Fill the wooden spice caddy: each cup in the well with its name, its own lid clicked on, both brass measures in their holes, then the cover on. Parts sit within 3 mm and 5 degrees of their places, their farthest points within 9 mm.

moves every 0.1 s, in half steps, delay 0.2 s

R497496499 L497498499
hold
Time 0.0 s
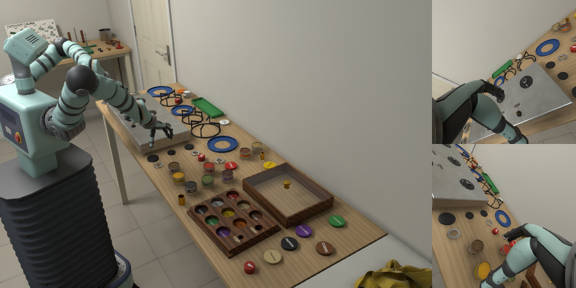C531 R433694585500600500567500574081t513490603i518589604m503590605e390601520 L376677659500600500433500426080t513510603i518411604m503410605e309622695

Li501500500
L496496502m501500500
Li502500500m502500500
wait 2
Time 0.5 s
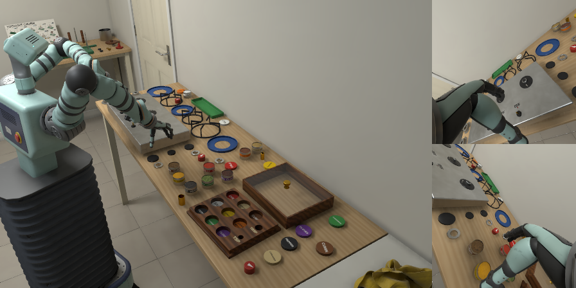C531 R433694585500600500567500574081t513490603i518589604m503590605e390600520 L376677659500600500433500426080t513510603i518411604m504410605e309622695

hold
hold
hold
hold
Ri501500500
Rm501500500
Ri502500500m502500500
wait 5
B502502496
B507506486
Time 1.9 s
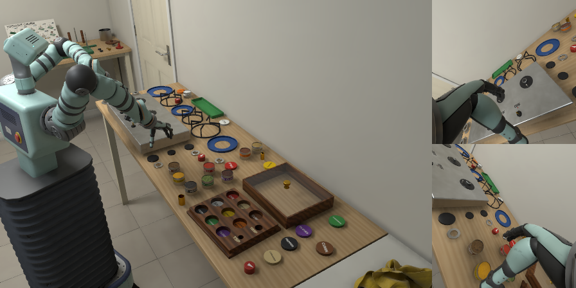C531 R433694585500600500567500574081t513490603i520589604m505590605e390600520 L376677659500600500433500426080t513510603i520411604m505410605e309622695

L496498502 B515511473
B522516461
B529521449
B534524440
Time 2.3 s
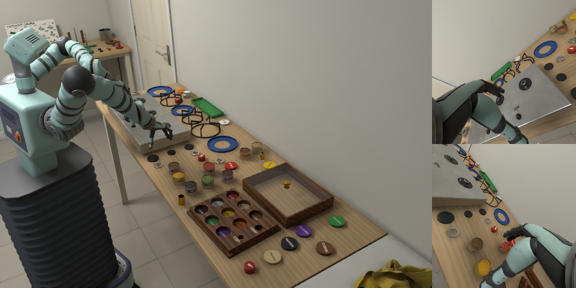C531 R432694582500600500570500571081t513490603i520589604m505590605e388600521 L379676658500600500430500429080t513510603i520411604m505410605e314622699

B538526433
B540528429
R499500498 B541529428
R497498499 B540528429
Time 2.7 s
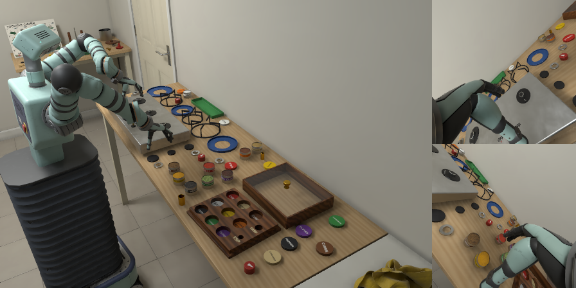C531 R432693578500600500582500558081t513490603i520589604m505590605e377600524 L393677663500600500418500442080t513510603i520411604m505410605e336622713

B538526432
B535524438
B530522447
B523518458
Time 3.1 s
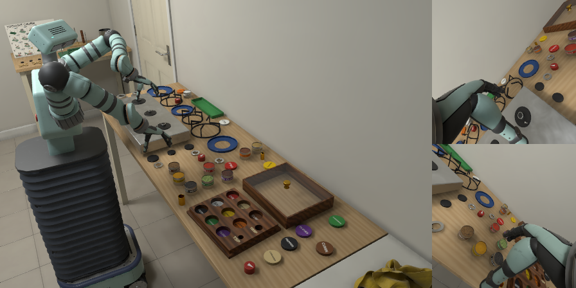C531 R430694572500600500592500538081t513490603i520589604m505590605e364600531 L411677662500600500408500461080t513510603i520411604m505411605e366622724

B517513469
B510507482
hold
hold
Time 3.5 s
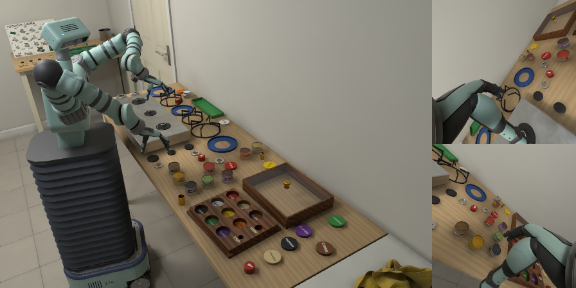C531 R429694568500600500597500525081t513490603i520589604m505590605e357600537 L422677661500600500403500474080t513510603i520411604m505410605e386622727

hold
hold
hold
hold
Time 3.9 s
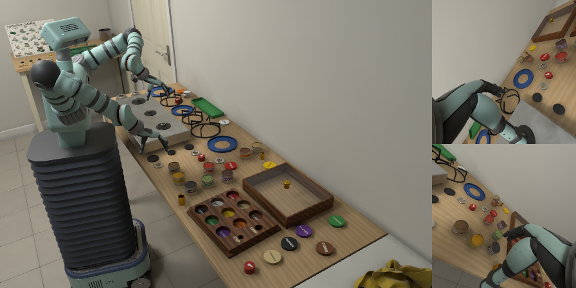C531 R428694567500600500597500524081t513490603i520589604m505590605e357600537 L422677659500600500403500475080t513510603i520411604m505410605e387622727

L502496504498502501500
L506490504497504503500
L519484510491510506500e502532525
L537478526488516507500e501560549
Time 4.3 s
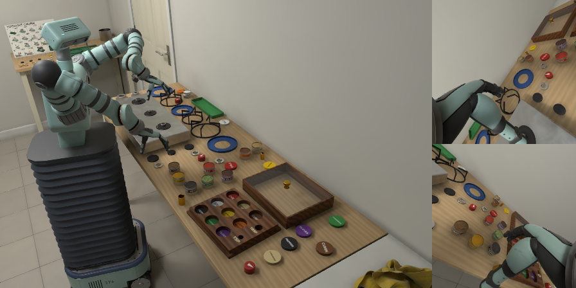C531 R428694567500600500597500524081t513490603i520589604m505590605e357600537 L423677660499600500403499476080t513510603i520411604m505410605e387622728

L554474554484518509500e493572561
L569474584483518505500e482584572
L576482623483518500500e471598577
L576496666486516497500e453602582
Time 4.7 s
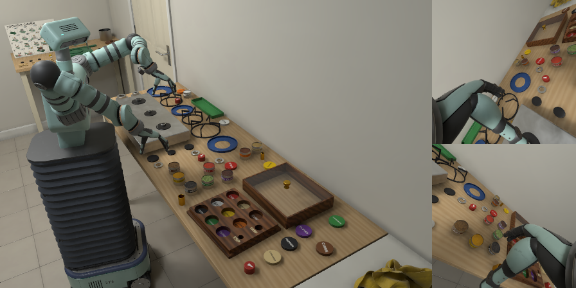C531 R428694567500600500597500524081t513490603i520589604m505590605e357600537 L431672665493599492401492487080t513510603i520411604m505410605e386633737

L564512705491512493500e437598579
L542528736498508490500e424592574
L512546752506504489500e415582567
L482554749515502490500e410568556
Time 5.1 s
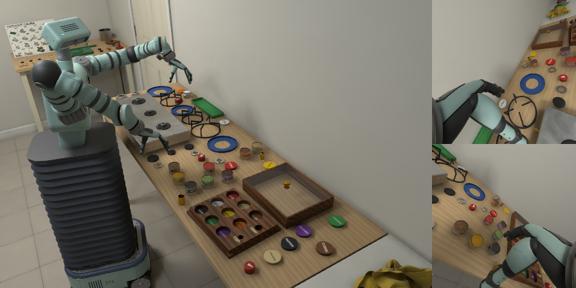C531 R428694567500600500597500524081t513490603i520589604m505590605e357600537 L448672700492598482400492500080t513510603i520411604m505410605e376654755

L458554731519500492500e415552545
L444548697519498494500e424536535
L444536654518498497500e439524525
L454522605515500500500e458514513
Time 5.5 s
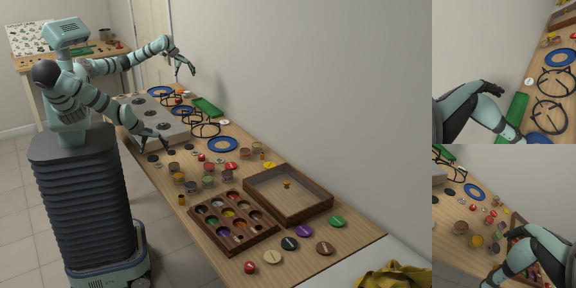C531 R428694567500600500597500524081t513490603i520589604m505590605e357600537 L446683754499599489400499502080t513510603i520411604m505410605e357669768

L471512555511500500500
L490500517
L498498501
hold
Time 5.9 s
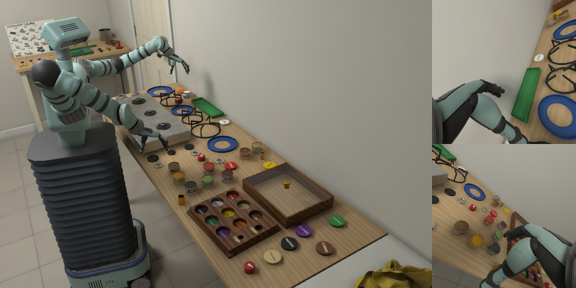C531 R428694568500600500597500524081t513490603i520589604m505590605e357600537 L436689780500600499400500502080t513510603i520411604m505410605e346673772

hold
hold
hold
L497494497
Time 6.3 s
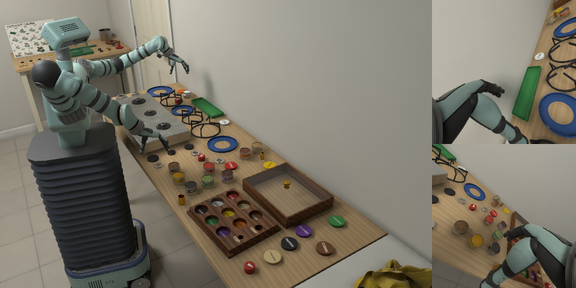C531 R428694567500600500597500524081t513490603i520589604m505590605e357600537 L436690780500600500400500502080t513510603i520411604m505411605e346673772

L497492497
hold
L497496499
hold
hold
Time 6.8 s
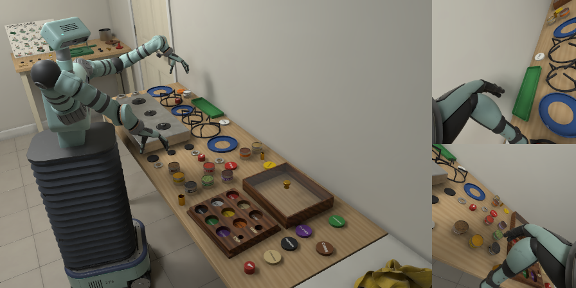C531 R428694567500600500597500524081t513490603i520589604m505590605e357600537 L436689780500600500400500502080t513510603i520411604m505411605e346673772

R499496498
R508496499499498498500
R526494500497496493500e510524477
R547490498494496490500e516546459
R565484500492494486500e526560453
R581480502493494483500e537576448
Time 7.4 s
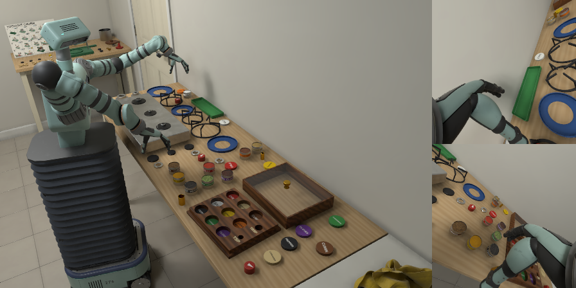C531 R431693568502600499597498526081t513490603i520589604m505590605e358602535 L436689780500600500400500502080t513510603i520411604m505411605e346673772

R588474503493496483500e546594449
R591472506493496488500
R588472510494496491500
R581476513498496494500
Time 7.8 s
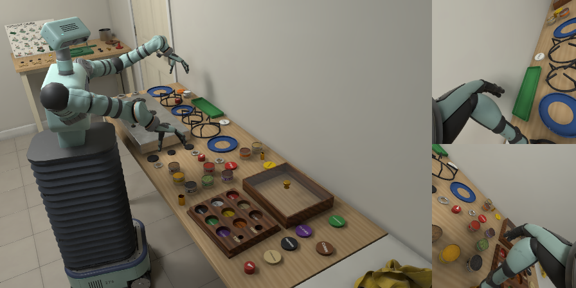C531 R449689568513599494595490530081t513490603i520589604m505590605e366619524 L436689780500600500400500502080t513510603i520411604m505411605e346673772

R570484517500496500500e572622503
R556494521503492507500e573620520
R542502524505488511500e564612530
R530508527505486513500e557596539
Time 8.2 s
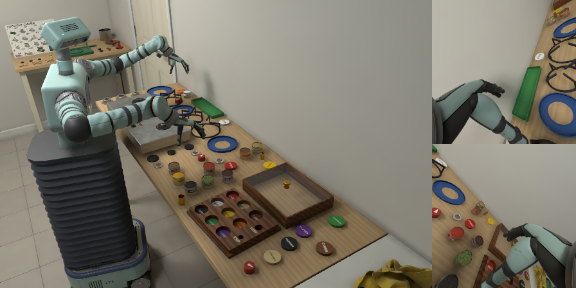C531 R467685571515599492594489534081t513490603i520589604m505590605e380645520 L436689780500600500400500502080t513510603i520411604m505410605e346673772

R520512528505486513500e551582546
R511514528505486511500e541564544
R505510524504488509500e530542536
R502506514502492506500e518524523
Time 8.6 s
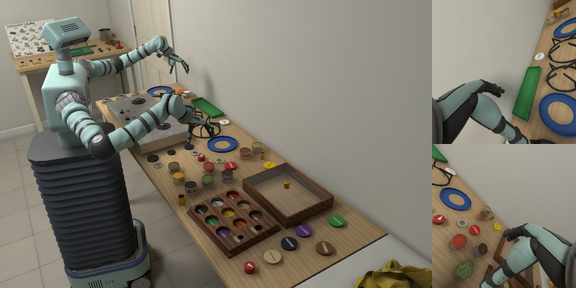C531 R475687576505600498590497543081t513490603i520589604m505590605e393667528 L436689780500600500400500502080t513510603i520411604m505411605e346673772

R500502504501496502500e509510511
R498498501e504504505
hold
hold
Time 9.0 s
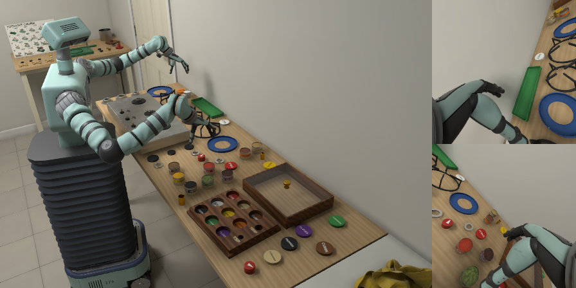C531 R476690580500600500587500549081t513490603i520589604m505590605e397673533 L436689780500600500400500502080t513510603i520411604m505411605e346673772

hold
hold
R496496500
R495494498
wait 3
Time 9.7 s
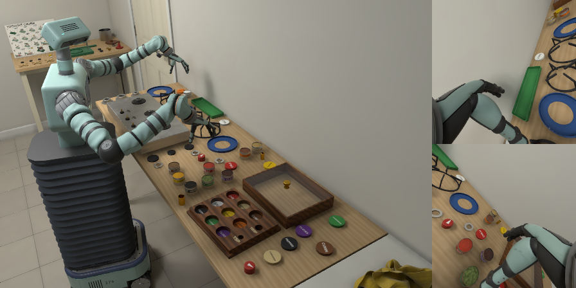C531 R476689580500600500587500549081t513490603i520589604m505590605e397673533 L436689780500600500400500502080t513510603i520411604m505411605e346673772

R498502501e501496497 L497502499
R498516501e498484486 L497516499501500502500e497500508
R498530501e496482480 L500530500e493502516
R499534498500500500500e499490481 L498536501e492510516
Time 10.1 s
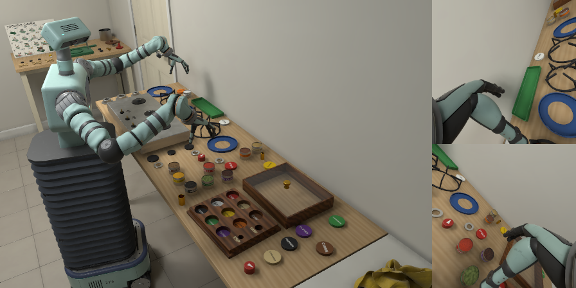C531 R475690580500600500587500549081t513490603i520589604m505590605e397672533 L436690780500600500400500502080t513510603i520411604m505410605e346673772

R497528499e499494487 L498530501e491510515
R497512499e498486490 L497510499499500498500e493498509
R496498500e498484496 Le495490504
hold
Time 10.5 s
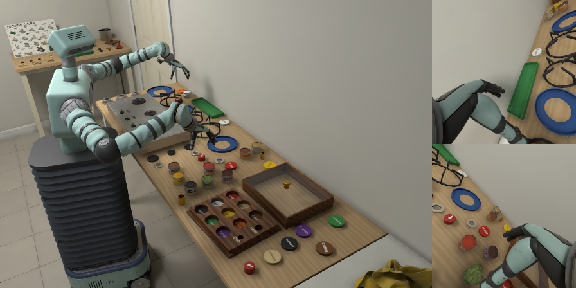C531 R476698580499600500587501549081t513490603i520589604m505590605e396668528 L437698780500600500400500502080t513510603i520411604m505411605e343674776

R495496498 L494496500
hold
hold
R508500484500492500500
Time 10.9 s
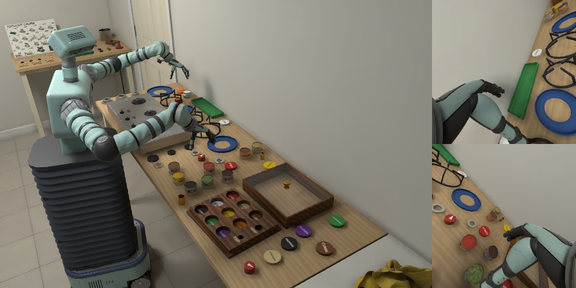C531 R475697580500600500587500549081t513490603i520589604m505590605e395667528 L436697780500600500400500502080t513510603i520411604m505411605e342673777

R518506469499482498500t500502501i500495501m500497500
R516536470499476498500t500508501i500492501m500492500
R512566476502474499500t500511501m500488500
R507584484502476499500i500495500m500495500
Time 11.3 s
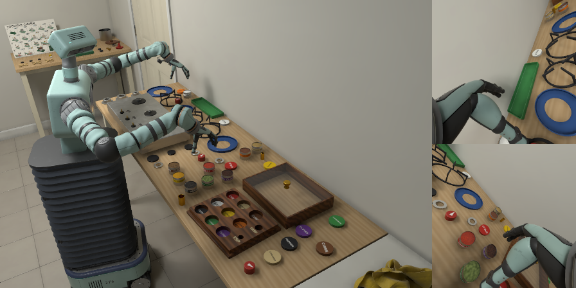C531 R478699576500600500582500557081t513490603i520586605m505588605e396668528 L436698780500600500400500502080t513510603i520411604m505410605e342673777

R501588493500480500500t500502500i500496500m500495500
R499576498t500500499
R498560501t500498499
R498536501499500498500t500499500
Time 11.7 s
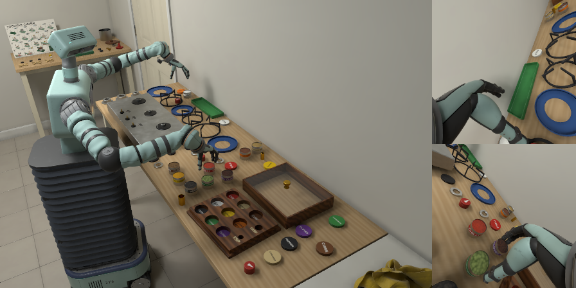C531 R480718573500600501572500569067t513500605i520579605m505579605e396679530 L436698780500600500400500502080t513510603i520411604m505411605e342673777

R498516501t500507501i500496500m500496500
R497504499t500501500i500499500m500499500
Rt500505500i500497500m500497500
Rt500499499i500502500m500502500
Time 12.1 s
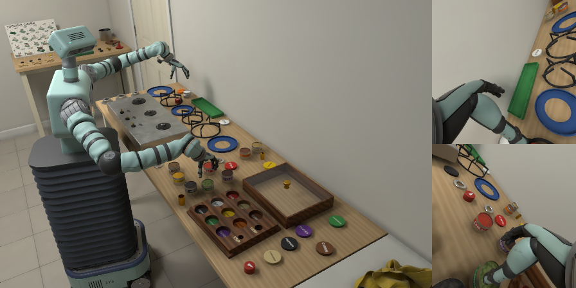C531 R480726573500600501572499570063t513501605i520576605m505576605e396684531 L436697780500600500400500502080t513510603i520411604m505410605e342673777

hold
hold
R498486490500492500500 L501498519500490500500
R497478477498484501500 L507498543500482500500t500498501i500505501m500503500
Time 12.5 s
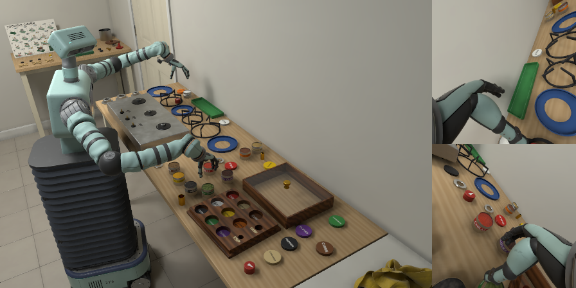C531 R480726573500600500572499570063t513502604i520577605m505577605e396684531 L436698780500600500400500502080t513510603i520411604m505410605e342673777

R498482458498484501500 L511496565500476500500t500492501i500508501m500508500
R498490442500486500500 L516496582502470499500t500489501m500511500
R498500447500490500500 L516500593502468499500i500505500m500505500
R499510460 L517508595502468499500t500498500i500504500m500505500
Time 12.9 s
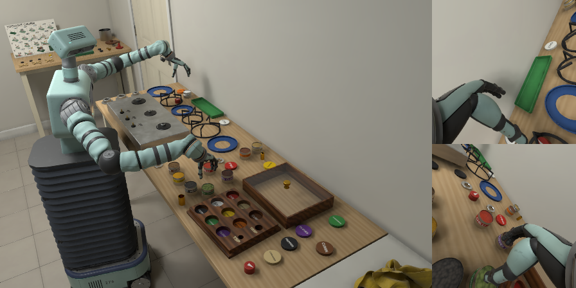C531 R480723566500600500564500577064t513501604i520577605m505578605e396683531 L438698791500600499401500487078t513507604i520417605m505415605e345672776

R498512479 L514532583502468499500t500500499
R498508494 L511560569502468499500t500502499
L506580547502472499500t500501500m500501500
L502588527502478499500t500493501i500504500m500504500
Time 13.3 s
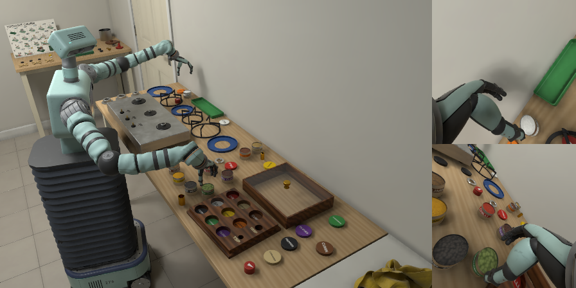C531 R480725559500600500562500579064t513501604i520577605m505578605e395683530 L442703810500600499407499463067t513501605i520422605m505422605e354672772

L499580513504488498500t500499500i500501500m500501500
L497566503t500495500i500503500m500503500
L497540499t500501499i500498500m500498500
L497518499500500500500
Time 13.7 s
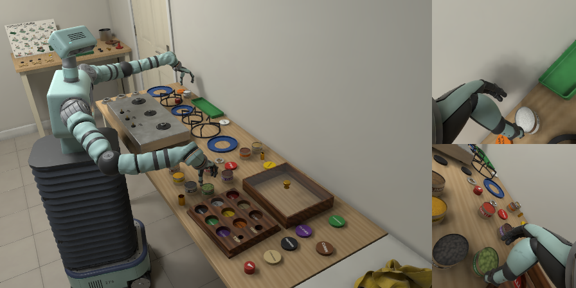C531 R480726559500600500562500579064t513501604i520577605m505578605e395683530 L443721816500600500413500451062t513498605i520424605m505424605e359678769

L497506499m500498500
hold
hold
L497496499
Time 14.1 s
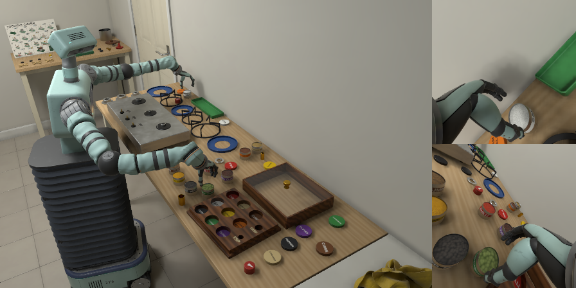C531 R480726559500600500562500579064t513501604i520577605m505578605e395683530 L443726816500600500413500451064t513499604i520423605m505422605e359681768

R497500499
R497510499
R497522499
R497532499
R497538499t500504500i500498500m500497500
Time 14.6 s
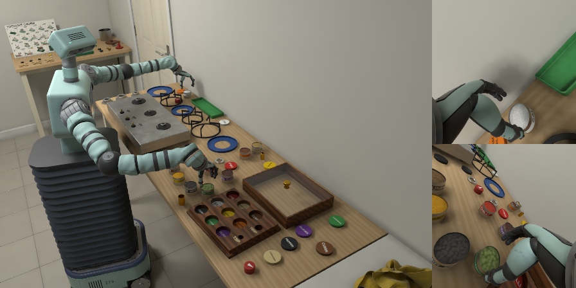C531 R480728559500600500562500579064t513501604i520577605m505578605e395684531 L443726816500600500413500451064t513499604i520422605m505422605e359681768

R497532499t500509500i500492500m500492500
R497522499t500513500i500488500m500488500
R497510499t500512500i500489500m500488500
Rt500501500i500501500m500501500
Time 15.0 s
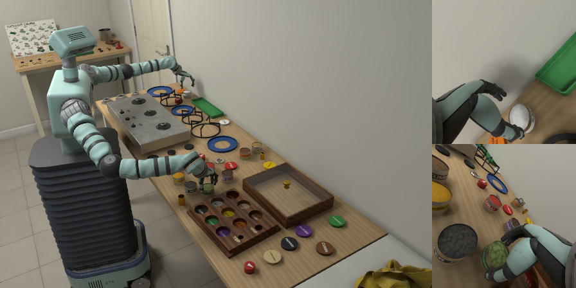C531 R480736559500600500562500579055t513506604i520573605m505573605e395688532 L443726816500600500413500451064t513499604i520422605m505422605e359681768

Rt500507500i499500500m500499499
Rt501515498i499496499m500496498
Rt501518497i499493499m500493498
R498494501500502500500t501519497i500489499m500489498
R498478501500510500500t501519497i500488499m500488498
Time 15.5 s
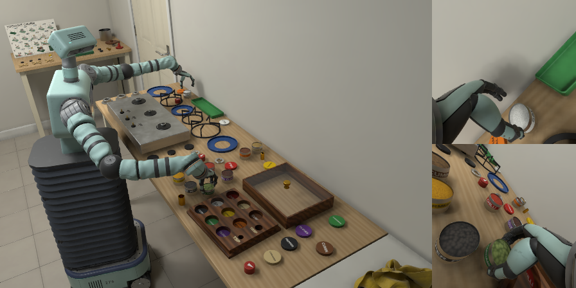C531 R480737559500600500562500579047t513510605i519570605m505570605e395689532 L443726816500600500413500451064t513499604i520422605m505422605e359681768

R497458499500518500500
R497436488500524500500
R498422475502530499500i499490499
R502432447502532499500
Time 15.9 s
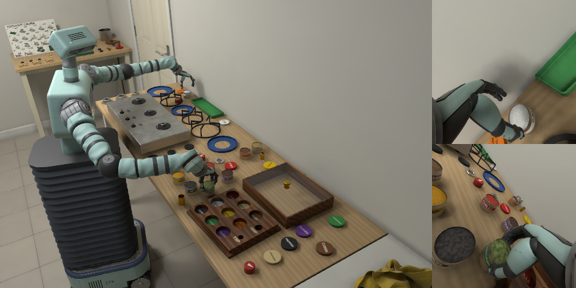C531 R480732559500600499567501574045t513511604i520569605m505569605e394686530 L444726816500600500413500451064t513499604i520422605m505422605e359681768

R505450422500532500500
R506474409500532500500
R508490402500532500500
R507496400500532500500
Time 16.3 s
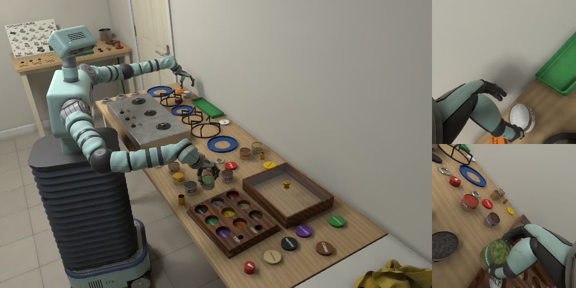C531 R481719548500600500583500556045t513511604i520569605m505569605e390677525 L443726816500600500413500451064t513499604i520422605m505422605e359681768

R506498403500530500500
R506502403497526499500
R506508409497522499500
R504526440
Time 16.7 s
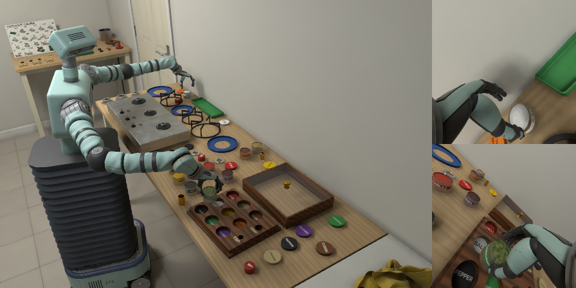C531 R483718523500600501595500532045t513511604i520569605m505569605e390675525 L443726816500600500413500451064t513499604i520422605m505422605e359681768

R499540472498504501500
R499532492
R497514499
R496502502
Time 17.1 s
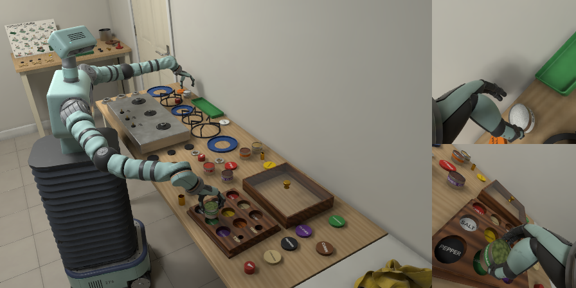C531 R484724511500600501597500524045t513511604i520569605m505569605e393678528 L443726816500600500413500451064t513499604i520422605m505422605e359681768

R496498502499500498500
hold
hold
hold
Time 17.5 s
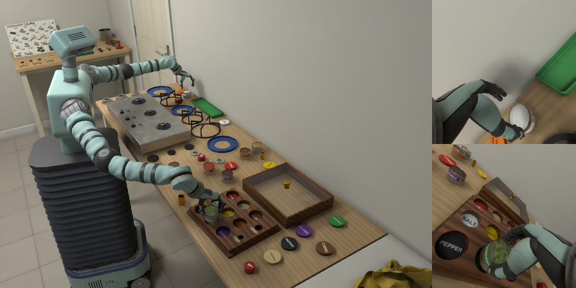C531 R484726511500600500597500524045t513511604i520569605m505569605e394679528 L443726816500600500413500451064t513499604i520422605m505422605e359681768

hold
R497494503
hold
R496496502
hold
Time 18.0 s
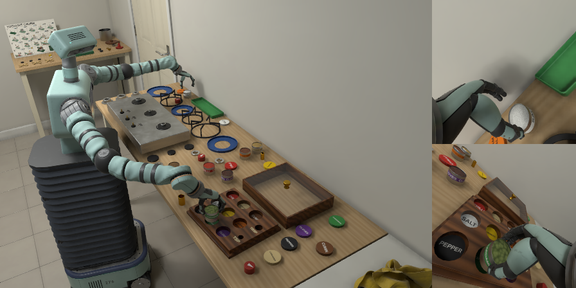C531 R484726511500600500597500524045t513511604i520569605m505569605e393679528 L443726816500600500413500451064t513499604i520422605m505422605e359681768

R496496502
hold
R496500502
R496504500
R496506500
R496506502
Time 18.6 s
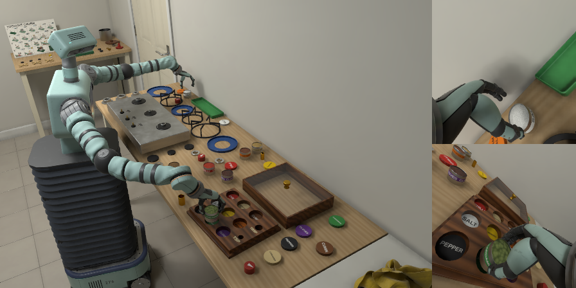C531 R484727511500600500597500524045t513511604i520569605m505569605e393680528 L443726816500600500413500451064t513499604i520422605m505422605e359681768

R496506502
R496504502
R499504503
R499506503
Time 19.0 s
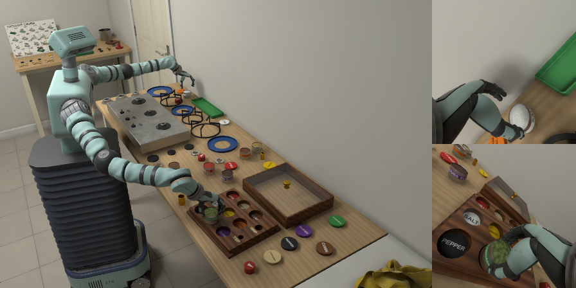C531 R484729511500600500597500524045t513511604i520569605m505569605e393681528 L443726816500600500413500451064t513499604i520422605m505422605e359681768

R496506502
R496506500
R497506499
R498506501t501515498i499492499m500493499
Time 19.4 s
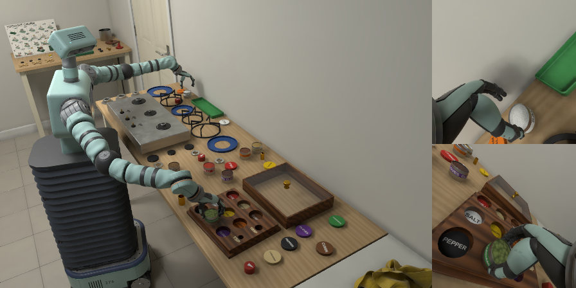C531 R484731512500600500597500524045t513511604i520569605m505569605e393681529 L443726816500600500413500451064t513499604i520422605m505422605e359681768

R496506502t500505500i500497500m500497500
R496504502t500499500i500501500m500501500
Rt500499500i500501500m500501500
Rt500498500i500502500m500502500
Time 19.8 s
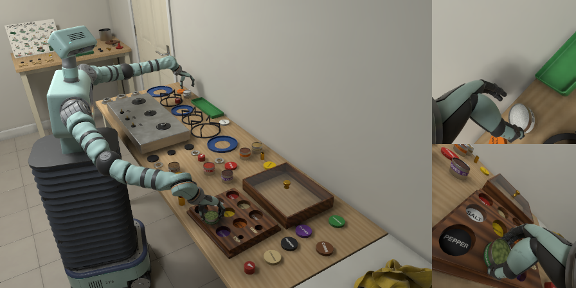C531 R484733511500600500597500524046t513510605i520569605m505569605e394683529 L443726816500600500413500451064t513499604i520422605m505422605e359681768

R498498501t500498500i500502500m500502500
Rt500494500i500506500m500506500
Rt500493500i500506500m500506500
Rt500495500m500504500
L496498500
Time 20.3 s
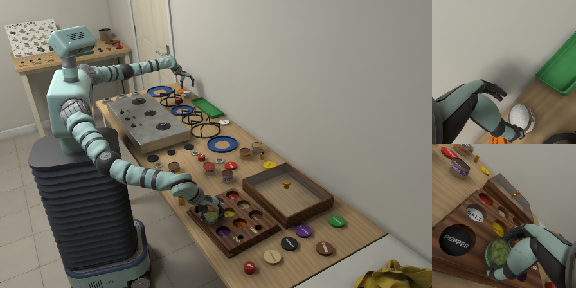C531 R484734512500600500597500524053t513507605i521572605m505572605e394683529 L443726816500600500413500451064t513499604i520422605m505422605e359681768

L494508500
R496494502500498500500 L491522499
R496474502500490500500 L491532499
R495454504500480500500t500499500m500501500 L496536500t500496500i500502500m500503500
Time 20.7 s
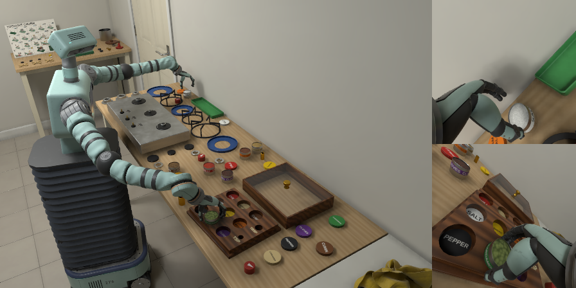C531 R484734512500600500597500524062t513502605i521577605m505576605e394683529 L443727816500600500413500451064t513499604i520422605m505422605e359681768

R482450531500472500500 L497530499t500491500i500508500m500508500
R469454562500466500500 L496522500t500487500i500512500m500512500
R457470580500464500500m500501500e457488468 L496510500t500488500i500511500m500512500
R451486593502464499500e458490472 Lt500498500i500499500m500501500
